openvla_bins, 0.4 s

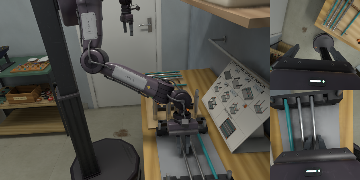R 191 239 754, 7 98 17, -100 7 4, 21. L -46 -399 1312, 8 87 49, 39 43 -82, 110. Base. Camera 634, -8 -87 -49

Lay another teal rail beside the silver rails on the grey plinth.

128 125 126 128 128 128 54 128 128 128 128 128 128 255 128 128 128
